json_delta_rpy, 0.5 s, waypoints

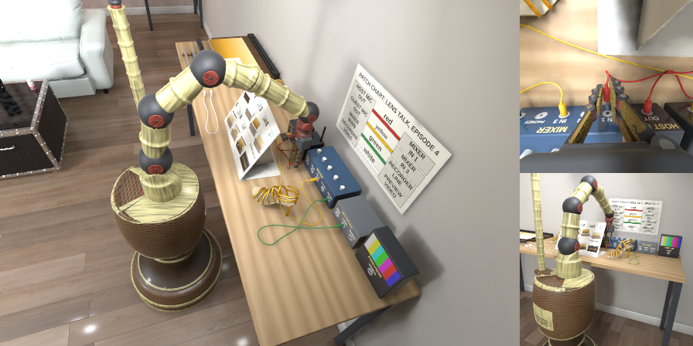R 613 80 915, -1 -1 -100, -22 97 -1, 13. Base. Camera 300 -793 1854, 12 65 -75, 99 -9 8

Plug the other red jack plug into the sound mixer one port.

{"arm": {"position": {"x": 6.7, "y": 2.5, "z": -2.2}, "rotation": {"roll": 0.4, "pitch": 0.1, "yaw": 0.8}, "grip": 0.00}, "base": {"forward": 0.2, "left": 0.0, "turn_left": 0.0}}
